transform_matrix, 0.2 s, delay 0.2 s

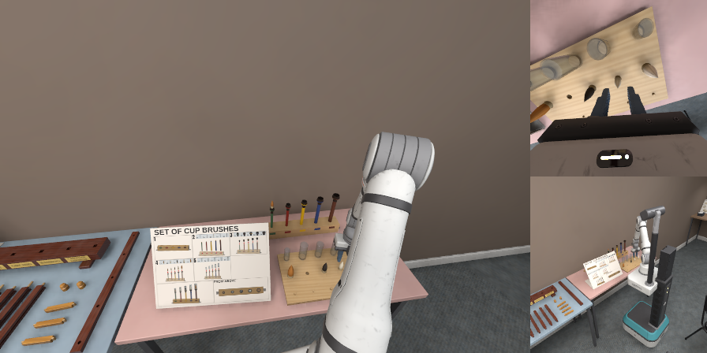R 417 -286 89, -1 1 -100, -37 -93 0, 32. Base. Camera 10 131 819, 81 -18 -56, -22 -98 0
matrix: 0.930 -0.367 -0.012 0.417 -0.367 -0.930 0.009 -0.286 -0.014 -0.004 -1.000 0.089; gripper: 0.032
base: 0.000 0.000 0.000

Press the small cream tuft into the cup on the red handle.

matrix: 0.927 -0.375 -0.003 0.420 -0.375 -0.927 0.007 -0.287 -0.006 -0.005 -1.000 0.043
